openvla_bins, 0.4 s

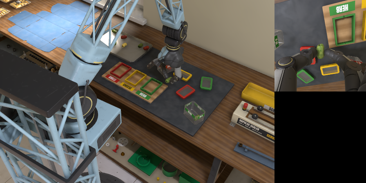R 153 -65 1480, -1 70 71, -60 -57 56, 15, tips 0 -19 176, 30 117 163, 0 20 178, -30 114 166. Base. Camera 1119, 0 -71 -70

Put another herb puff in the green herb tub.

177 174 82 129 132 134 19 128 128 128 128 128 128 128 128 128 128 128 128 128 128 128
